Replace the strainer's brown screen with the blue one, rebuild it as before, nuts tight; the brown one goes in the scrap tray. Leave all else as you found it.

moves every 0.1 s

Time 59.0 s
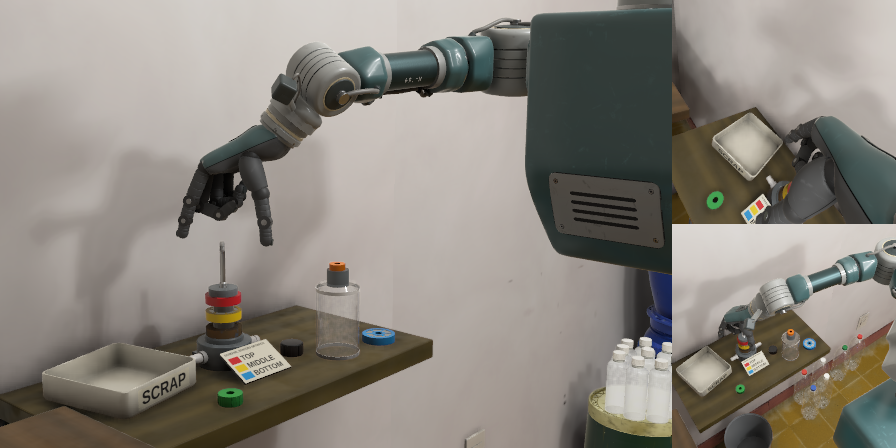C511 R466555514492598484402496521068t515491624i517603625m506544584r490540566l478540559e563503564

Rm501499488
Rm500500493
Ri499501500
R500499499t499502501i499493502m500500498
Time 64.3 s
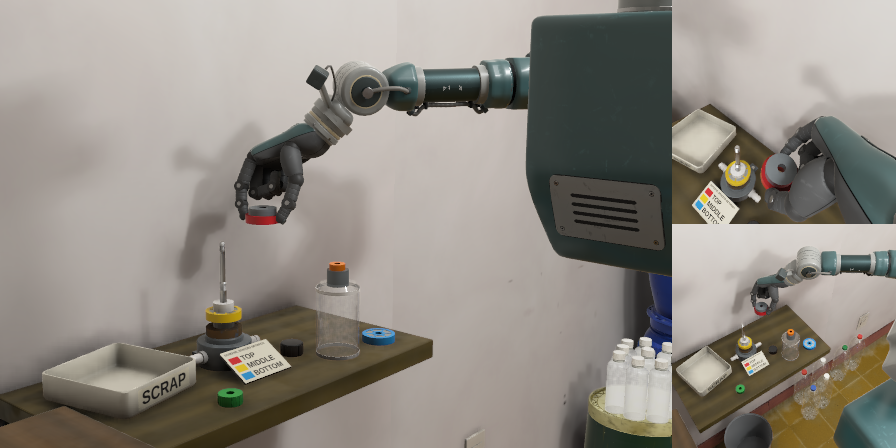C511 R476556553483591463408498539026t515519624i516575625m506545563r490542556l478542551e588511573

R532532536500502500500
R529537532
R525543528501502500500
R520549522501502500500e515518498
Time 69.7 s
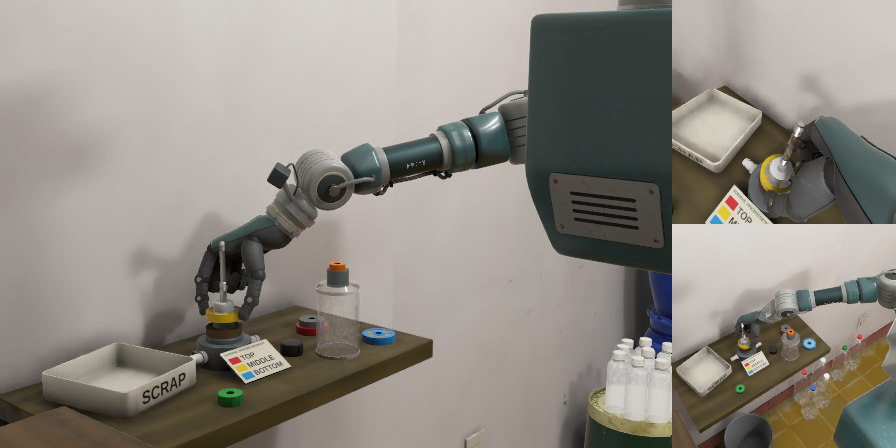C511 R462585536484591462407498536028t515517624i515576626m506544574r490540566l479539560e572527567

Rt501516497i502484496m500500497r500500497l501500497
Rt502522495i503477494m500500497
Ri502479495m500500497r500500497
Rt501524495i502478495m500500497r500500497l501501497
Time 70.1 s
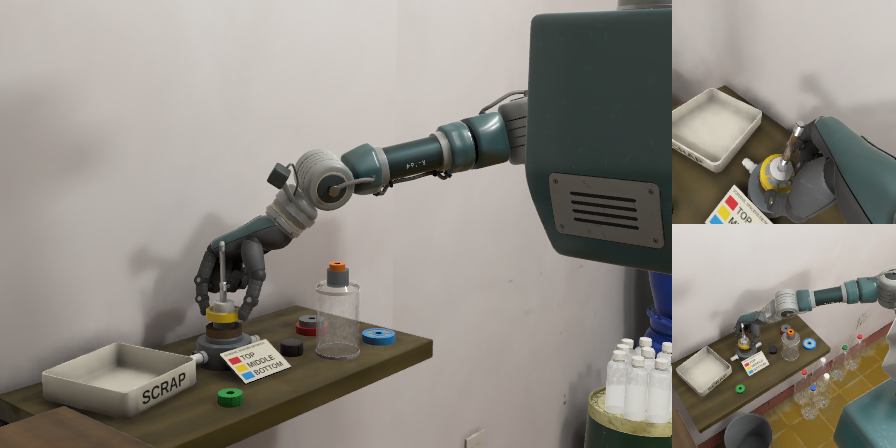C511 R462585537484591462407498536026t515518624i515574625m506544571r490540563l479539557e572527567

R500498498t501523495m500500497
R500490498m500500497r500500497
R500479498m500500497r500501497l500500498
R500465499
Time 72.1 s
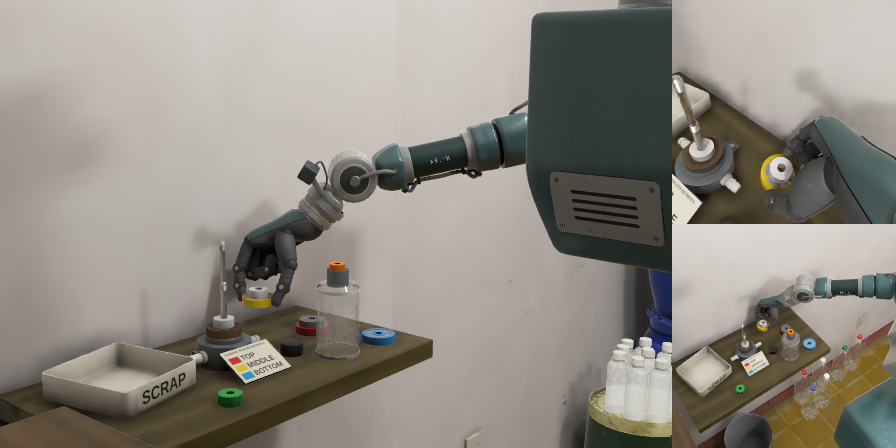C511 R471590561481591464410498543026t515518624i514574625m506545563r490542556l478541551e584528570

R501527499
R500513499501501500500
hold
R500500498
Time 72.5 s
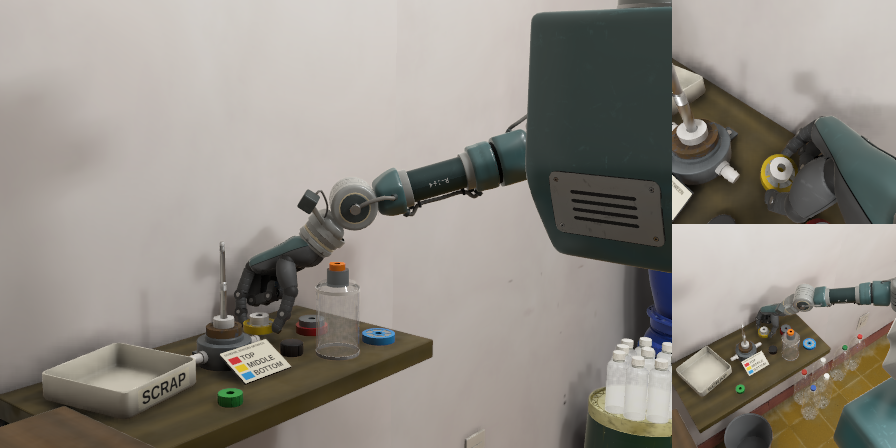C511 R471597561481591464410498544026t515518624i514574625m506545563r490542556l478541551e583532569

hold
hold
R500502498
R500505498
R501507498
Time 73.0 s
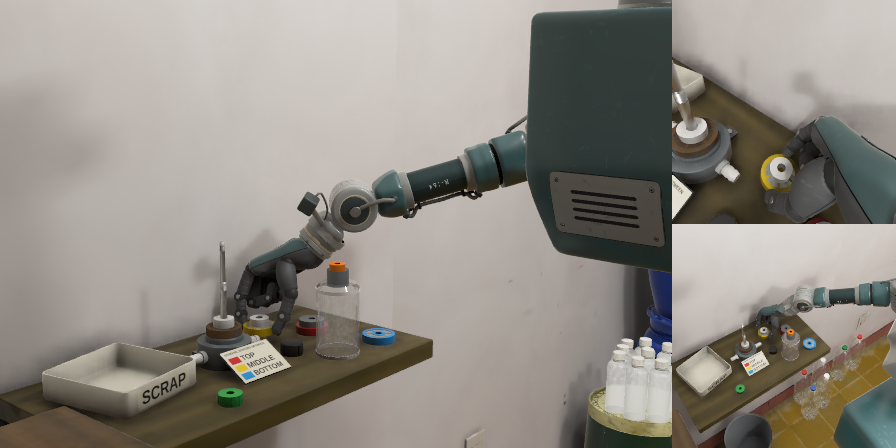C511 R471599561481591464410498544026t515518624i514574625m506545563r490542556l478541551e583533569

R501507499t501519496i503482496r500501499l500501500
R500505499t500507499i501493499r500501500
Rt500499500i500501500r500499500l500499500
R500502498t500499500r500499500l500499500
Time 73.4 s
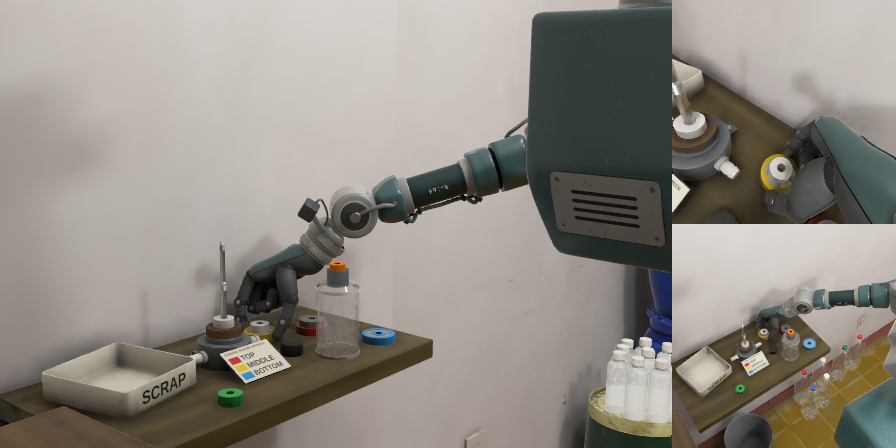C511 R471600561481591464410498544028t515517624i515575625m506545563r490542556l478542551e583534569

Rt500498500i500501500
Rt500497500i500501500
Rt500494500i500504500m500500501r500500501l501500501
Rt500493500i500505500m500499505r500499502l501500503
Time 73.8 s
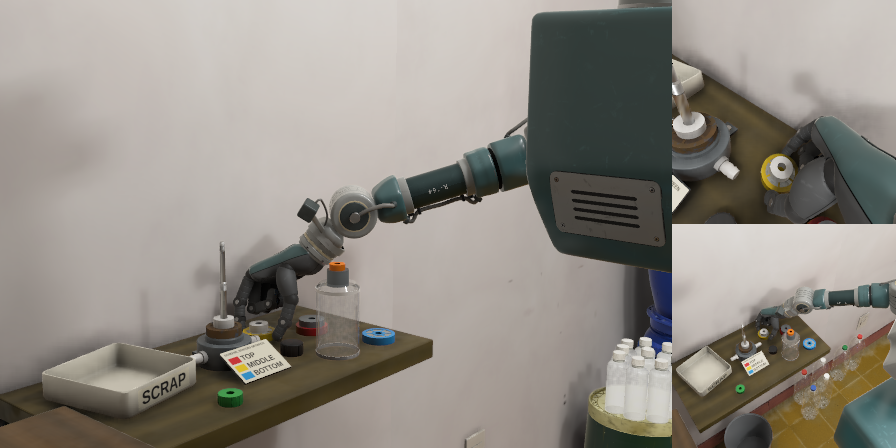C511 R471600561481591464410499544030t515516624i514578625m506545563r490542556l478541551e583534568

Rt500493500m500498507r500499506l501499503
R501498498t500504501i501494500m500499510r500499509l501498507
R501489498t499507501i500488500
R500476499t499504500i500495500
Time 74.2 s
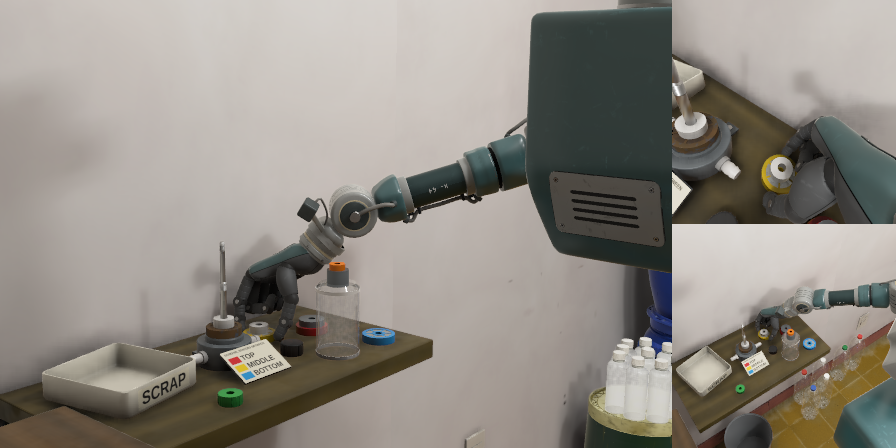C511 R471599561481591464410499544028t515516625i515576625m506543573r490540565l479539558e583533569

R499461498t500507499i501496499m500501500r500500501
R498452494t501515497i502489498m500500497r500500497l500501498
R496447489t502521496i502481496l501500497e499474505
R494448483500499500500m500500497r500500497e498472504
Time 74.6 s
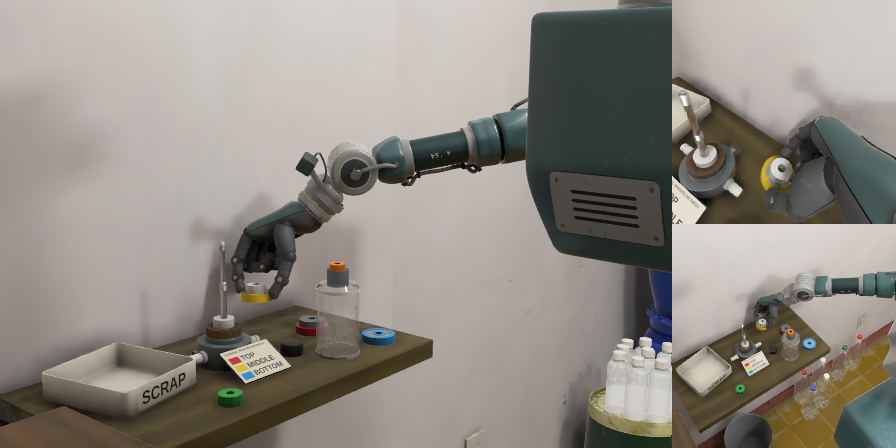C511 R471581560481592465410498544016t516525623i516569624m506543571r490540564l479539557e584524571

R491450476t501517496i501485496m500500497r500500497l501501497e494476502
R490453472500498500500t499490503i499509503m500500502r500500502l500500502e489480500
R490459473i498512504m500500502r500500502l500500503
R494477483l500500503
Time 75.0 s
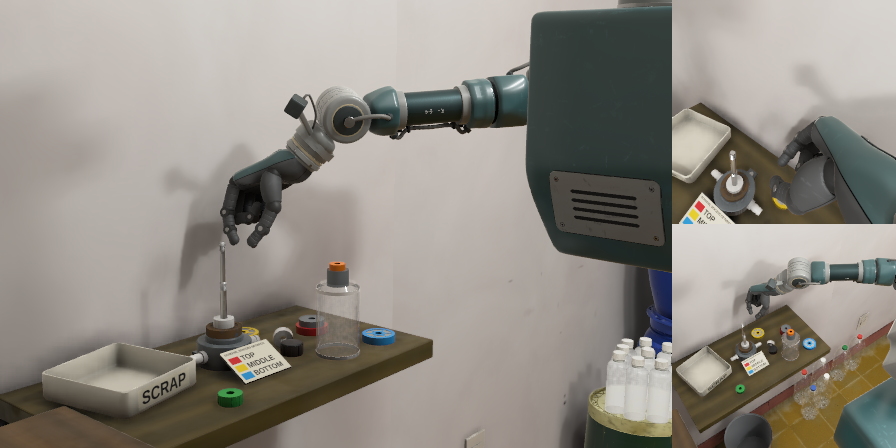C511 R467562550481592464409498542010t516529623i516565625m506543571r490540564l479539558e581515571

Rm500500502r500500502l500500502
Rm500500502
Rm500500502
R500499498
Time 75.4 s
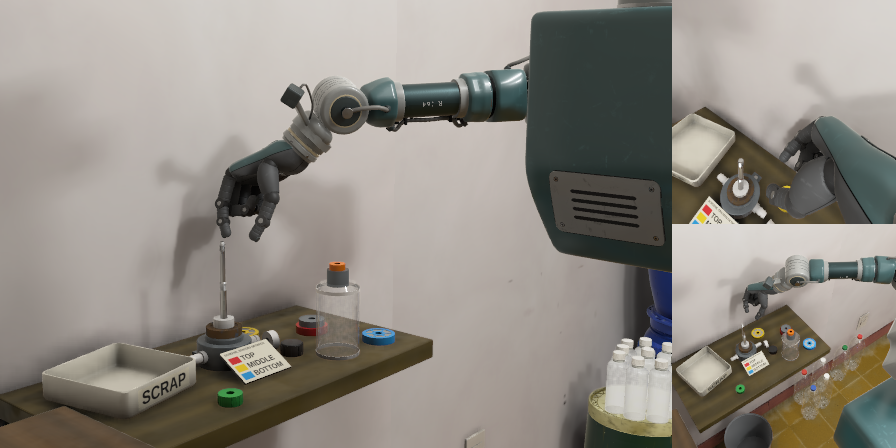C511 R467561549481592464409498542018t515524624i515569625m506543573r490540566l479539560e580514571

hold
R503496496501501499500
R508495493501502498500t500498500i500502500
R515501489501505496500
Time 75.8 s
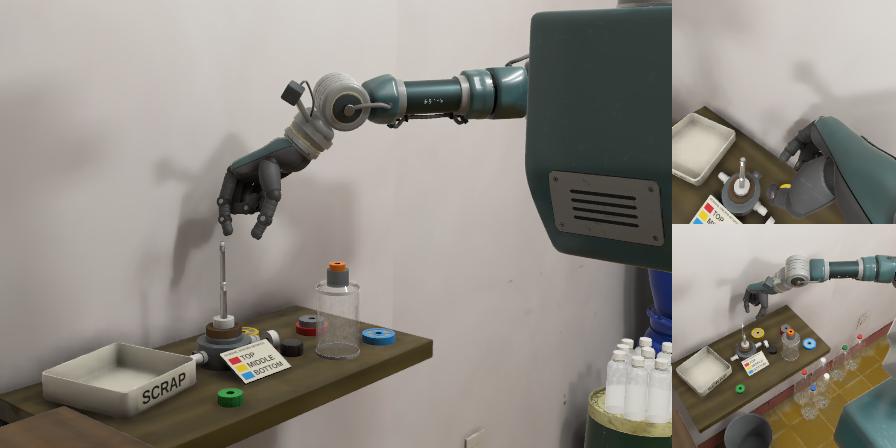C511 R468559548482592465410499544018t515523624i515570625m506543574r490540566l479539560e581513572

R521511485502508492500i500502500
R521525484503509490500
R518535485503509490500
R513540489502510489500
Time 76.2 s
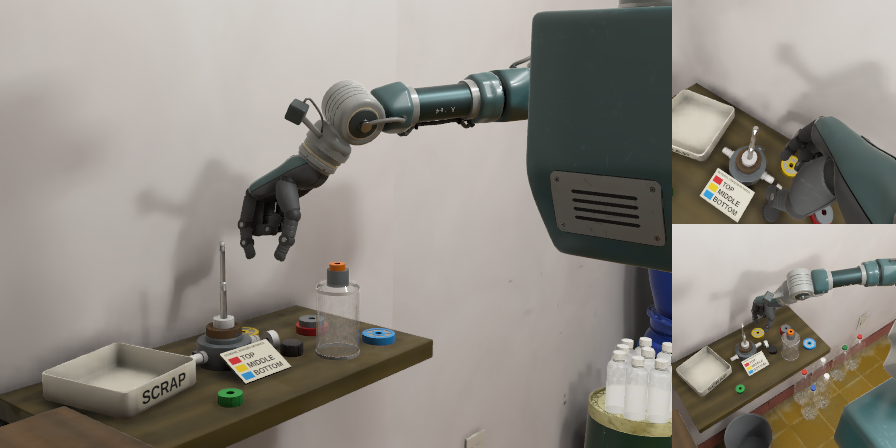C511 R477569542489595470416508554021t515522624i515572626m506543574r490540566l479539560e581514572

R508537493503511489500
R503534495503511489500
R501533496503510490500
R501528498502508492500
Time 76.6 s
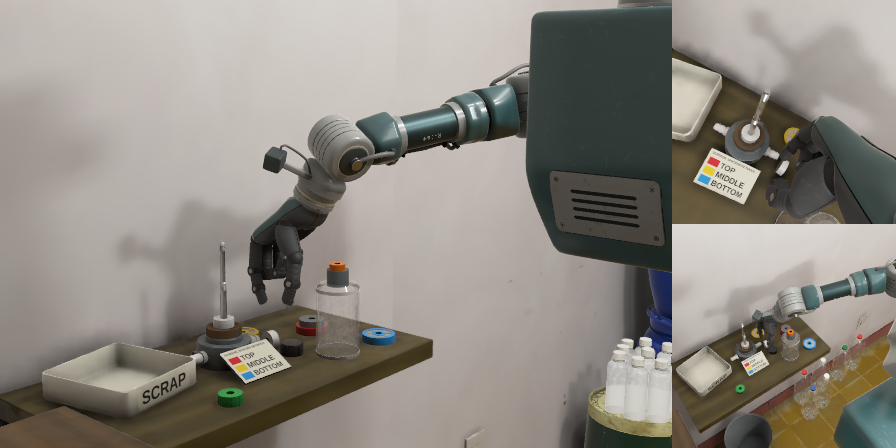C511 R479583541500597474428518567021t515522624i515572626m506543574r490540566l479539560e574518569

R500520499502505494500
R500510499501503497500
hold
hold
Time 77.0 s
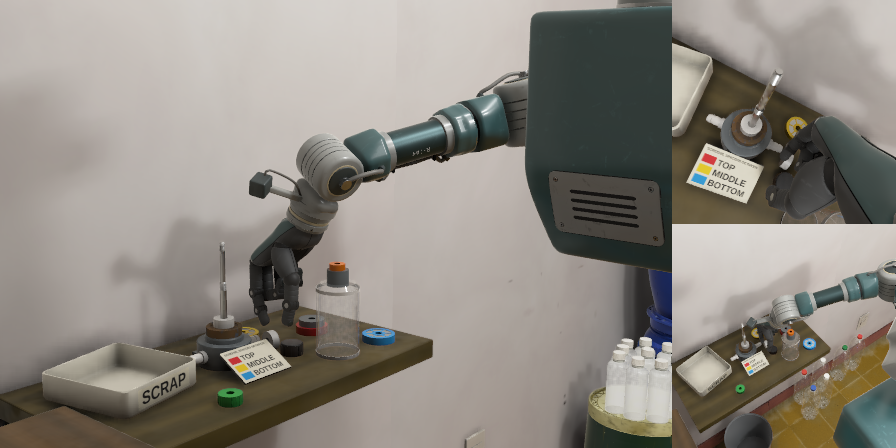C511 R479589541504597475432521571021t515522624i515572626m506543574r490540566l479539560e570520567

hold
R499503499
R499507499
R499511499
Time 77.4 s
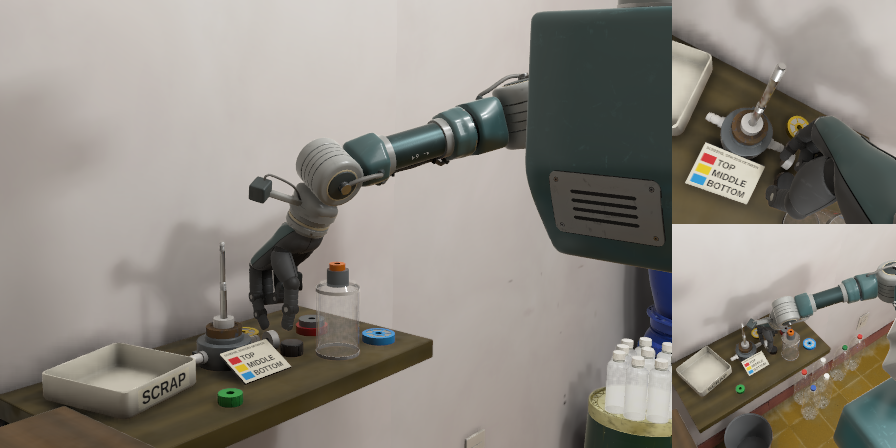C511 R479591541504597475432521571021t515522624i515572626m506543574r490540566l479539560e570521567

R499511499
R500509499
R501506499
R501503501
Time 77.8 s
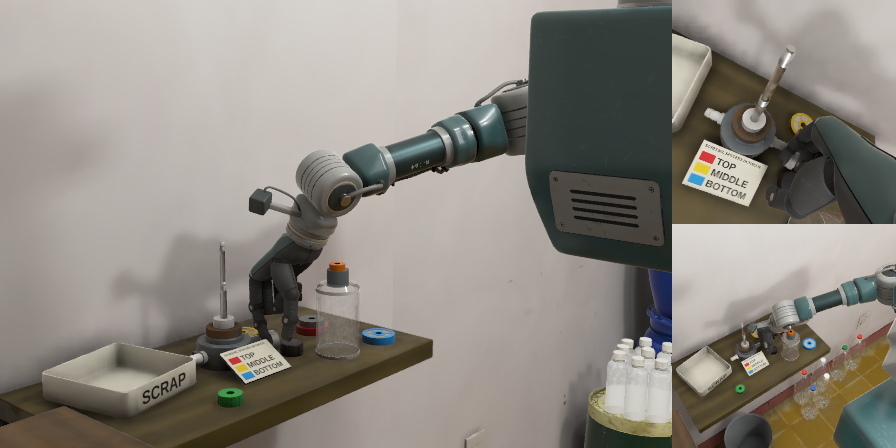C511 R479595541504597475432521571021t515522624i515572626m506543574r490540566l479539560e570523567

R501501504
R501500506
R501499506
R501498505
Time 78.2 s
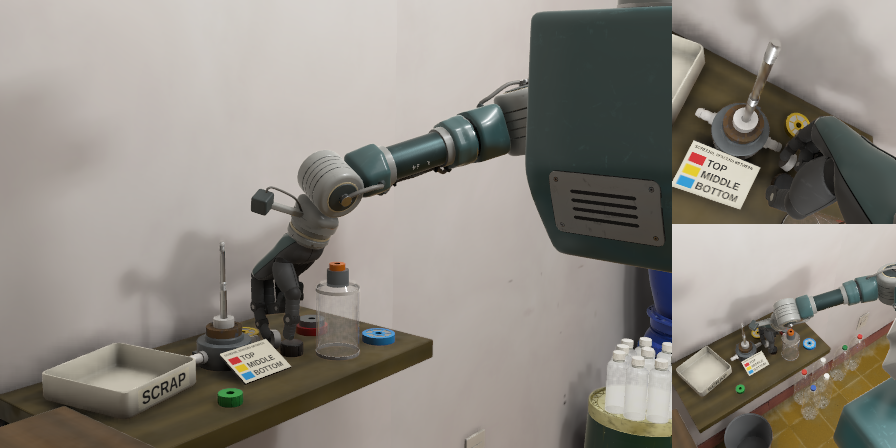C511 R479595544503597475432521571021t515522624i515572626m506543574r490540566l479539560e571523567

R501498505
R501499505
R502499505
R502498504
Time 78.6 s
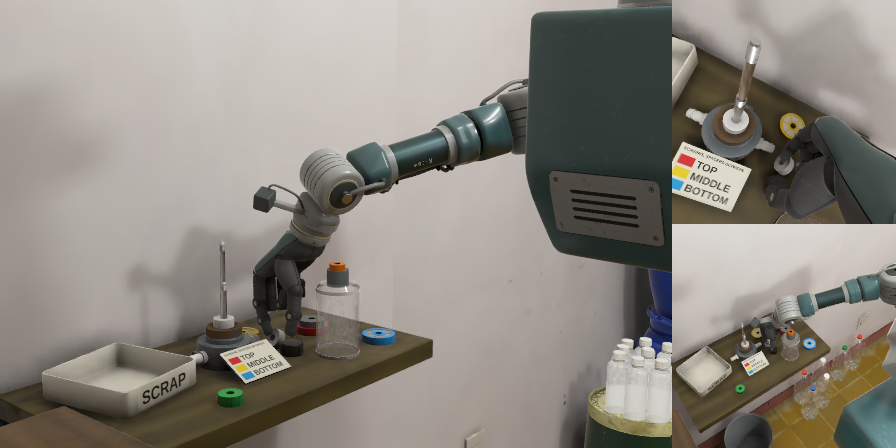C511 R480595546504597475432521571021t515522624i515572626m506543574r490540566l479539560e572523568

R501496503
R500492500
R499489497
R498486494
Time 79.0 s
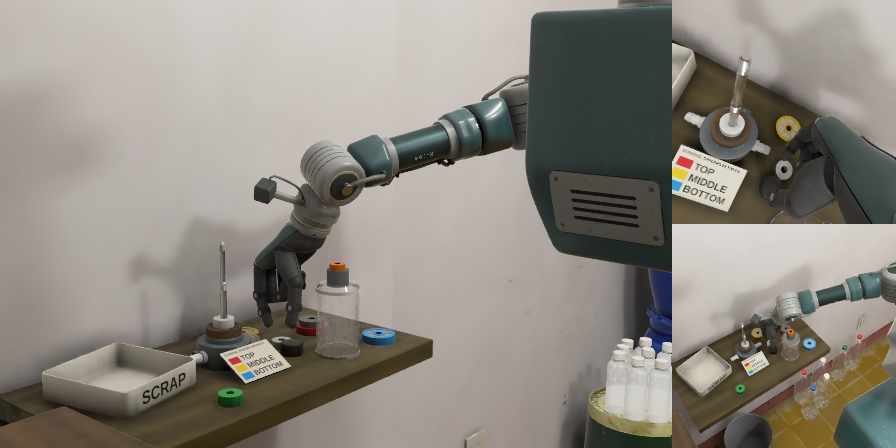C511 R480591547503597475432521571021t515522624i515572626m506543574r490540566l479539560e573521568

R497486493
R498490494
hold
hold
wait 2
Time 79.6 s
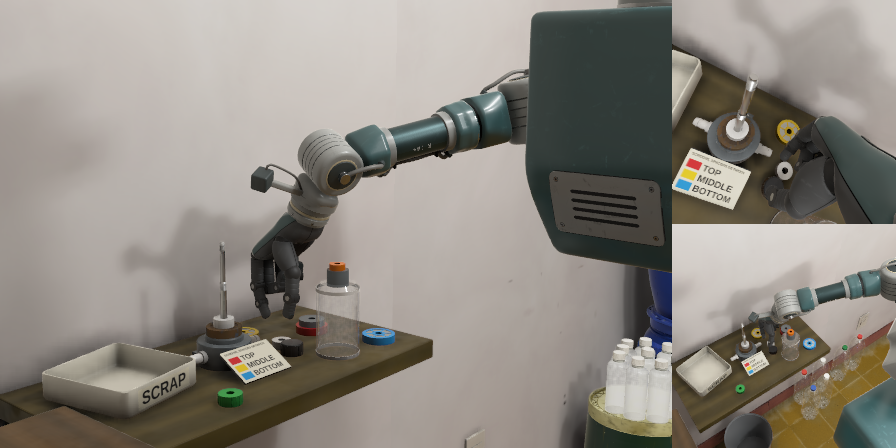C511 R479588545503597475432521571021t515522624i515572626m506543574r490540566l479539560e572519568

hold
R500501499
hold
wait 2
R502501500500502497500
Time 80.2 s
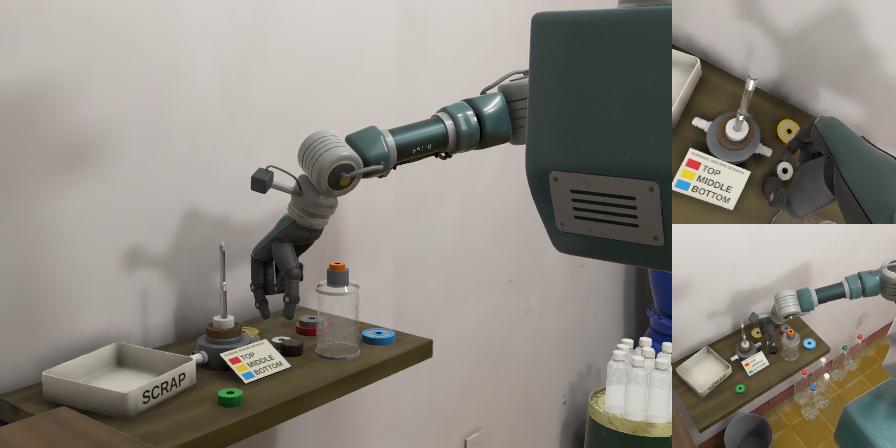C511 R479588545504597475432521571021t515522624i515572626m506543574r490540566l479539560e572520568

R504502501499503494500
R504503502498505492500
R505504503497505491500
R505505503497506491500
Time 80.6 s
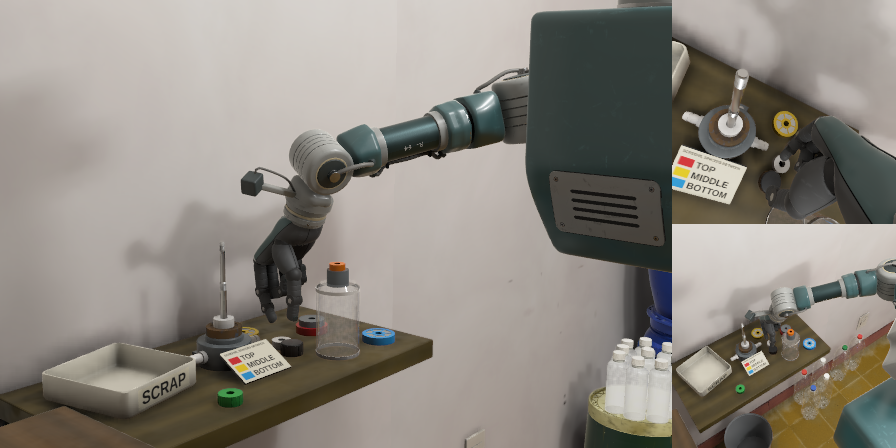C511 R481590546512595472439529574021t515522624i515572626m506543574r490540566l479539560e569519567

R504506503498506491500
R504510501499504493500
R503513501499502496500
R502513500
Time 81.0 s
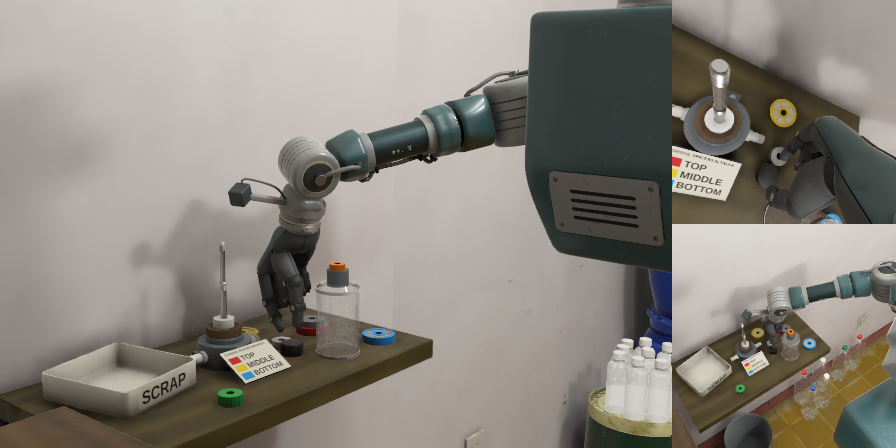C511 R483594548519593469447537576021t515522624i515572626m506543574r490540566l479539560e566521566

R501510499500500499500
R500505500
R500502501
R501501503
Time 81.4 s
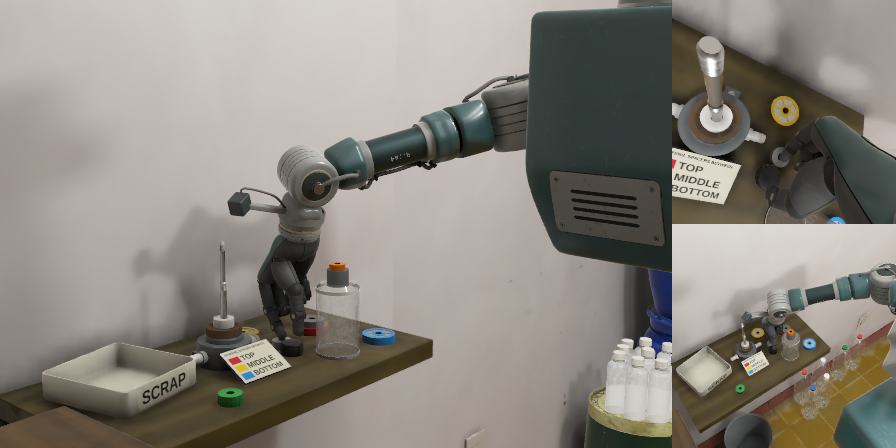C511 R483596548520593468447537576020t515522624i515570625m506543574r490540566l479539560e566522565

R502501506i500503500
R502501507
R502501507i499504501
R502500507i499505501
